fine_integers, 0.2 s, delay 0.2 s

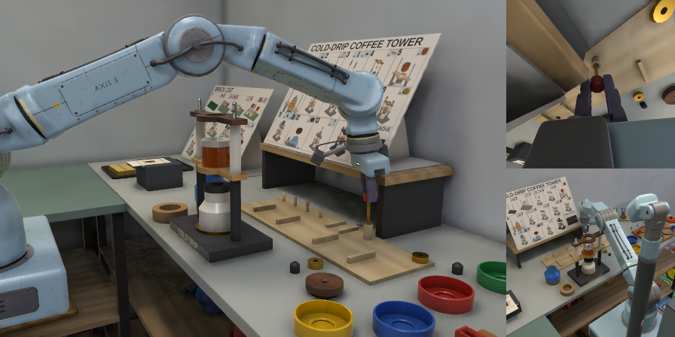R 747 -185 904, 14 -5 -99, -40 -92 -1, 17. Camera 115 -840 1146, 48 85 -21, 87 -49 0
74674,-18516,90426,30446,-6350,2267,1704

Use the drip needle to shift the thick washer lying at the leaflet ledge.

74456,-18411,94571,30394,-6276,2535,977
